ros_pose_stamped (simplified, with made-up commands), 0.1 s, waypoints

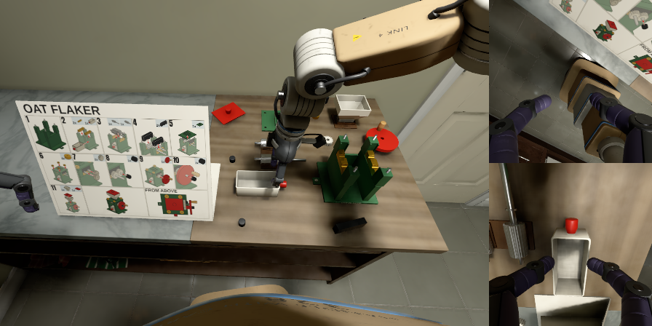R 410 -127 93, 2 10 -100, -99 16 -1, 38, tips 0 -27 146, 0 27 146. L 271 335 256, 0 0 -100, 47 -89 0, 45, tips 0 31 146, 0 -31 146. Base. Camera 90 -7 576, 59 -8 -80, -13 -99 0
right_pose: {position: {x: 0.4096, y: -0.1270, z: 0.0928}, orientation: {x: -0.647, y: 0.761, z: 0.030, w: 0.039}}
right_gripper: {position: 0.0380}
right_thumb: {thumb_x: 0.0000, thumb_y: -0.0272, thumb_z: 0.1458}
right_index: {index_x: 0.0000, index_y: 0.0274, index_z: 0.1463}
left_pose: {position: {x: 0.2709, y: 0.3352, z: 0.2557}, orientation: {x: 0.971, y: 0.240, z: -0.001, w: 0.002}}
left_gripper: {position: 0.0455}
left_thumb: {thumb_x: 0.0000, thumb_y: 0.0314, thumb_z: 0.1463}
left_index: {index_x: 0.0000, index_y: -0.0307, index_z: 0.1464}
base: {forward: 0.0000, left: 0.0000, turn_left: 0.000}

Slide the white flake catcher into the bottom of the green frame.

right_pose: {position: {x: 0.4037, y: -0.1589, z: 0.0887}, orientation: {x: -0.645, y: 0.758, z: 0.062, w: 0.074}}
right_gripper: {position: 0.0296}
right_thumb: {thumb_x: 0.0000, thumb_y: -0.0232, thumb_z: 0.1448}
right_index: {index_x: 0.0000, index_y: 0.0235, index_z: 0.1463}
left_pose: {position: {x: 0.2707, y: 0.3353, z: 0.2556}, orientation: {x: 0.971, y: 0.239, z: 0.001, w: 0.001}}
left_gripper: {position: 0.0460}
left_thumb: {thumb_x: 0.0000, thumb_y: 0.0320, thumb_z: 0.1463}
left_index: {index_x: 0.0000, index_y: -0.0311, index_z: 0.1468}
base: {forward: 0.0000, left: 0.0001, turn_left: 0.000}
